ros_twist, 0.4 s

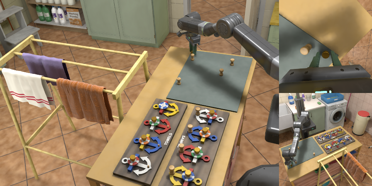R 680 -462 30, 0 0 -100, 67 -74 0, 36. Base. Camera 179 1142 1109, 39 -67 -64, -90 -41 -12

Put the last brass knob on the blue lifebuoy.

twist: {linear: {x: -0.001, y: 0.001, z: -0.003}, angular: {x: 0.00, y: 0.00, z: 0.00}}
gripper: {position: 0.019}
cmd_vel: {linear: {x: 0.000, y: 0.000}, angular: {z: 0.000}}
